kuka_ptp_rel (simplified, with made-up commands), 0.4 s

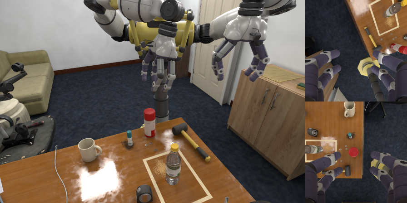R joints 121 -2 -109 73 -66 92 36, 710 40 327, 12 -23 -97, -85 -53 2, 100, tips 29 -64 234, 29 62 234, -29 62 234, -29 -62 234. L joints 127 42 -112 84 -64 97 -47, 735 407 408, 0 0 -100, 8 -100 0, 110, tips 29 68 234, 29 -68 235, -29 -68 235, -29 68 235. Torso joints 561. Camera 1514 160 721, -84 -14 -53, -15 99 -1

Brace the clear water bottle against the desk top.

R: PTP_REL {A1 -1.39, A2 -5.74, A3 -2.72, A4 -3.76, A5 -11.49, A6 -6.16, A7 -18.62}
R: GRIP(100.1)
L: PTP_REL {A1 -1.65, A2 -1.33, A3 1.74, A4 -1.42, A5 -0.73, A6 0.61, A7 -10.03}
L: GRIP(110.6)
